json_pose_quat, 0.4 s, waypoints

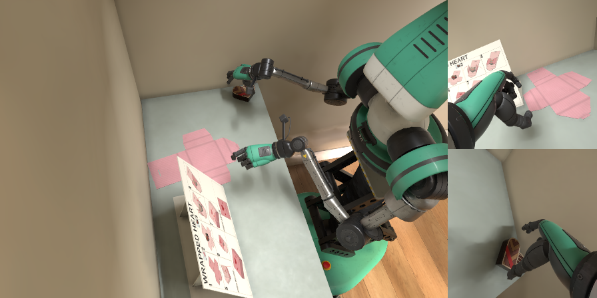R 391 -504 81, -11 -24 -96, 76 -64 8, 96, tips 15 -12 123, 24 105 124, 6 106 125, -10 40 66, -21 39 60. L 465 -107 124, 40 -29 -87, -92 -14 -37, 41, tips 15 -8 117, 15 -85 118, 6 -44 75, -10 -40 66, -21 -39 59. Base. Camera 667 625 1263, -10 -56 -82, -99 17 0
{"right": {"position": [0.391, -0.504, 0.081], "rotation": [0.089, 0.900, 0.414, -0.099], "gripper": 0.096, "thumb": [0.015, -0.012, 0.123], "index": [0.024, 0.105, 0.124], "middle": [0.006, 0.106, 0.125], "ring": [-0.010, 0.040, 0.066], "little": [-0.021, 0.039, 0.060]}, "left": {"position": [0.465, -0.107, 0.124], "rotation": [0.028, -0.711, 0.656, -0.252], "gripper": 0.041, "thumb": [0.015, -0.008, 0.117], "index": [0.015, -0.085, 0.118], "middle": [0.006, -0.044, 0.075], "ring": [-0.010, -0.040, 0.066], "little": [-0.021, -0.039, 0.059]}, "base": [0.000, 0.000, 0.000]}

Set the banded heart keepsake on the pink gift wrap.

{"right": {"position": [0.383, -0.523, 0.044], "rotation": [0.089, 0.899, 0.418, -0.099], "index": [0.023, 0.106, 0.124], "ring": [-0.011, 0.040, 0.067]}, "left": {"position": [0.465, -0.106, 0.124], "rotation": [0.029, -0.711, 0.656, -0.251], "middle": [0.006, -0.044, 0.074], "ring": [-0.011, -0.040, 0.066], "little": [-0.021, -0.039, 0.060]}}
